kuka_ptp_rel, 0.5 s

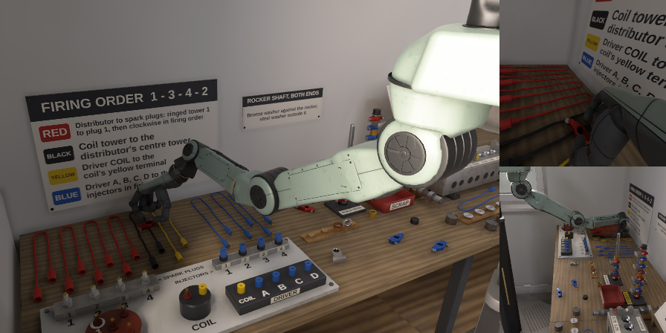R joints 13 51 42 35 -70 -28, 836 -27 817, -10 33 -94, 96 28 0, 20, tips 22 29 129, 23 84 130, 8 52 89, -13 48 80. Torso joints 555. Base. Camera -68 649 1501, 55 -72 -41, -79 -61 2

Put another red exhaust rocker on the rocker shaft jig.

PTP_REL {A1 -0.10, A2 0.60, A3 -4.00, A4 0.96, A5 2.46, A6 -2.44}
GRIP(10.9)
SET_thumb({thumb_x 0.0, thumb_y 4.0, thumb_z 0.0})
SET_index({index_x 1.1, index_y -8.4, index_z 0.0})
